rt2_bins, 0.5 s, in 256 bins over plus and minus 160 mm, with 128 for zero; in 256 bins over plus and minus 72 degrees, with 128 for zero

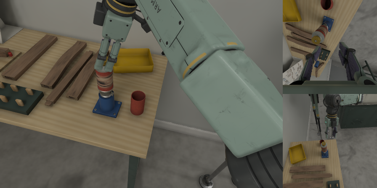R 725 -199 317, 28 -15 -95, 2 99 -15, 56. Base. Camera 691 218 625, -12 -66 -74, -99 10 8

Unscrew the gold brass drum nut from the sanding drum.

0 138 83 118 141 153 129 145 128 128 128
